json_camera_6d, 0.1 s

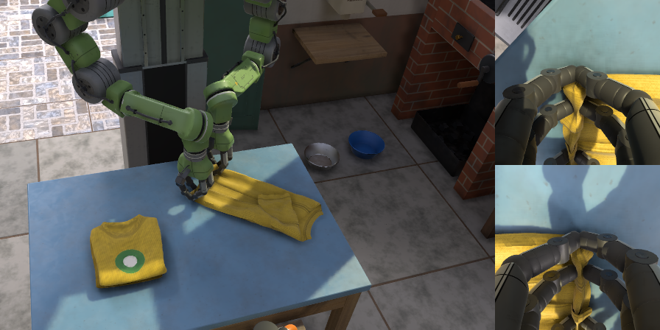R -147 77 1476, -7 70 71, -91 -33 24, 0, tips 19 -2 146, 18 7 146, -18 12 147, -18 -7 147. L -98 6 1558, -10 75 65, 91 33 -24, 0, tips 19 3 147, 18 -6 148, -18 -10 147, -18 8 147. Base. Camera 1096, 8 -72 -68
{"right": {"position": [-0.147, 0.077, 1.476], "rotation": [-0.407, 0.631, -0.660, -0.911, -0.333, 0.243], "gripper": 0.000, "thumb": [0.019, -0.002, 0.146], "index": [0.018, 0.007, 0.146], "middle": [-0.018, 0.012, 0.147], "ring": [-0.018, -0.007, 0.147]}, "left": {"position": [-0.098, 0.006, 1.558], "rotation": [0.395, -0.574, 0.717, 0.913, 0.330, -0.239], "gripper": 0.000, "thumb": [0.019, 0.003, 0.147], "index": [0.018, -0.006, 0.148], "middle": [-0.018, -0.010, 0.147], "ring": [-0.018, 0.008, 0.147]}, "base": [0.000, 0.000, 0.000]}

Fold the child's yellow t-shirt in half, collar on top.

{"right": {"position": [-0.146, 0.074, 1.471], "rotation": [-0.407, 0.629, -0.662, -0.911, -0.334, 0.242], "gripper": 0.000, "thumb": [0.018, 0.027, 0.125], "index": [0.018, -0.035, 0.115], "middle": [-0.018, -0.033, 0.114], "ring": [-0.018, 0.036, 0.112]}, "left": {"position": [-0.097, 0.002, 1.555], "rotation": [0.395, -0.577, 0.715, 0.913, 0.330, -0.238], "gripper": 0.000, "thumb": [0.019, -0.029, 0.124], "index": [0.018, 0.041, 0.109], "middle": [-0.018, 0.037, 0.112], "ring": [-0.018, -0.036, 0.113]}, "base": [0.000, 0.000, 0.000]}
